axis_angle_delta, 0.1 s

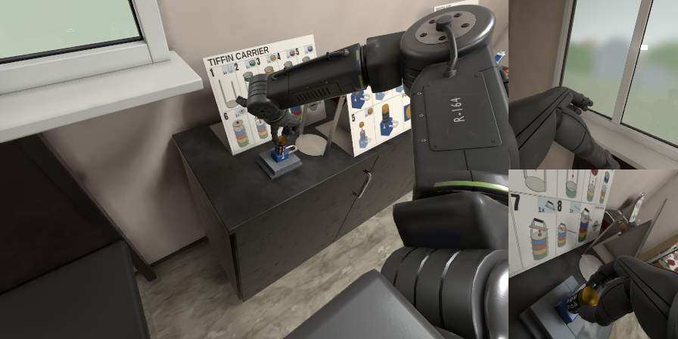R 529 -387 103, 0 0 -100, 24 -97 0, 25, tips 11 20 104, 20 57 106, 5 58 105, -8 34 50, -18 33 44. L 340 360 527, 80 -39 -46, -57 -75 -34, 81, tips 13 10 103, 18 -89 104, 3 -89 105, -11 -90 102, -24 -88 86. Base. Head -32 46. Camera 121 -41 525, 59 -37 -72, -53 -85 0

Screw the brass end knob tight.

right position: -0.1 -0.1 0.1; rotation: -0.29 0.28 -0.91 0.9; gripper: 2.8; thumb: 0.1 -0.1 0.0; index: 0.0 0.2 0.0; middle: 0.0 0.2 0.0; ring: 0.0 0.0 0.0; little: 0.0 0.0 0.0
left position: -0.1 -0.1 0.1; rotation: 0.86 -0.47 -0.21 0.1
base: 0.0 0.0 0.0
head: 0.1 0.0
